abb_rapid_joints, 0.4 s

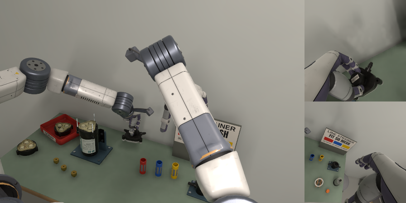R joints 104 53 -69 113 -101 98 -123, 514 -216 473, 0 0 -100, 100 0 0, 96, tips 15 -12 123, 21 106 124, 4 106 125, -13 107 122, -28 104 102. L joints 87 17 -111 64 56 -64 91, 723 145 128, 0 0 -100, -88 -47 0, 26, tips 15 -25 124, 24 -66 125, 6 -67 125, -10 -42 57, -22 -42 51. Torso joints 761. Camera 13 -544 875, 66 55 -52, 67 -74 6
T_ROB_R: MoveAbsJ [104.1,53.1,-68.6,113.2,-101.4,97.7,-123.3], vmax, fine, tool0;
T_ROB_R: g_MoveTo 96.0;
T_ROB_R: Set_thumb [14.9,-12.0,123.1];
T_ROB_R: Set_index [21.1,105.6,124.2];
T_ROB_R: Set_middle [3.9,106.3,125.3];
T_ROB_R: Set_ring [-12.5,106.7,121.6];
T_ROB_R: Set_little [-28.1,104.4,102.2];
T_ROB_L: MoveAbsJ [86.6,17.5,-110.8,63.9,56.5,-63.8,90.8], vmax, fine, tool0;
T_ROB_L: g_MoveTo 26.4;
T_ROB_L: Set_thumb [15.3,-25.4,124.1];
T_ROB_L: Set_index [24.4,-66.4,125.2];
T_ROB_L: Set_middle [6.5,-67.1,125.2];
T_ROB_L: Set_ring [-9.9,-42.4,56.5];
T_ROB_L: Set_little [-22.0,-41.7,51.4];
Set_torso [761.5];

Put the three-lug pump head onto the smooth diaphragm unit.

T_ROB_R: MoveAbsJ [104.1,53.1,-68.6,113.3,-101.4,97.8,-123.2], vmax, fine, tool0;
T_ROB_L: MoveAbsJ [98.7,29.6,-108.4,87.5,60.3,-72.0,88.5], vmax, fine, tool0;
T_ROB_L: g_MoveTo 11.4;
T_ROB_L: Set_thumb [17.4,-46.1,118.1];
T_ROB_L: Set_index [22.7,-55.9,122.2];
T_ROB_L: Set_middle [6.1,-57.4,121.8];
T_ROB_L: Set_ring [-10.1,-41.7,56.7];
T_ROB_L: Set_little [-21.3,-40.9,52.1];
